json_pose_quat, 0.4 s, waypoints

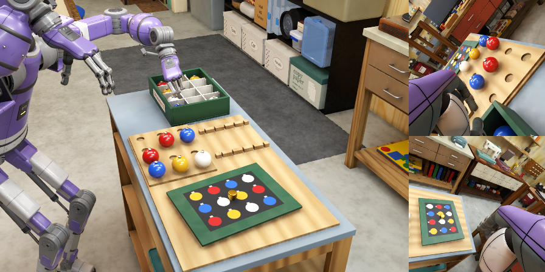R 489 -271 407, 0 0 -100, 100 0 0, 96, tips 15 -12 123, 21 106 124, 4 106 125, -13 107 122. L 495 264 114, 22 7 -97, -44 90 -4, 5, tips 18 -32 107, 18 -62 108, 6 -44 74, -10 -41 66. Base. Camera 1016 -1058 825, -26 81 -53, 96 29 -2
{"right": {"position": [0.489, -0.271, 0.407], "rotation": [0.000, -0.707, -0.707, -0.001], "gripper": 0.096, "thumb": [0.015, -0.012, 0.123], "index": [0.021, 0.106, 0.124], "middle": [0.004, 0.106, 0.125], "ring": [-0.013, 0.107, 0.122]}, "left": {"position": [0.495, 0.264, 0.114], "rotation": [0.115, -0.228, 0.967, 0.009], "gripper": 0.005, "thumb": [0.018, -0.032, 0.107], "index": [0.018, -0.062, 0.108], "middle": [0.006, -0.044, 0.074], "ring": [-0.010, -0.041, 0.066]}, "base": [0.000, 0.000, 0.000]}

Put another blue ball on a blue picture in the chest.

{"right": {"position": [0.489, -0.271, 0.408]}, "left": {"position": [0.576, 0.118, 0.100], "rotation": [0.121, -0.324, 0.938, 0.022], "index": [0.018, -0.061, 0.108]}}
